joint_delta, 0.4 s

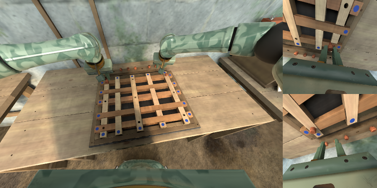R joints 113 19 -118 80 93 -65 90, 678 -122 71, 49 -3 -87, 5 100 0, 32. L joints 102 42 -93 106 105 -99 104, 552 191 89, 26 4 -97, -14 99 0, 16. Torso joints 241. Base. Head 0 54. Camera 182 0 453, 59 0 -81, 0 -100 0

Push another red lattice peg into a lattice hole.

R419402568273569572164500 L532547436703503464779484 B500500500 E499501
